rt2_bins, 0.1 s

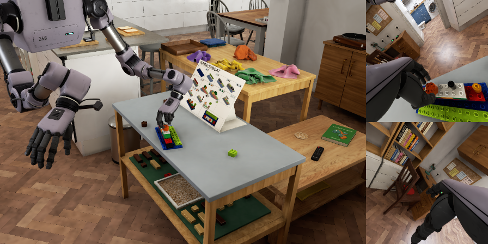R 663 -348 342, 6 -29 -96, 52 -81 27, 96, tips 15 -12 123, 26 105 124, 5 106 125, -16 106 122, -40 102 103. L 392 336 91, 0 0 -100, 4 100 0, 34, tips 15 -24 123, 23 -73 125, 5 -72 125, -12 -43 56, -28 -40 51. Base. Camera 1459 -687 869, -60 65 -46, 73 68 1

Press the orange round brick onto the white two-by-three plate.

0 128 128 128 128 128 128 0 128 128 128 128 128 128 128 128 128 128 128 128 128 128 128 120 129 137 128 128 132 111 128 129 128 128 126 128 128 127 128 128 128 128 128 128 128 128 128 128
